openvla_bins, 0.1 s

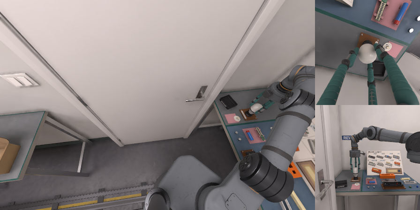R 656 19 806, 0 53 85, -36 79 -50, 56. Base. Camera 794, 0 -52 -85

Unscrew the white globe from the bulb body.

128 128 128 128 124 122 132 128 128 128
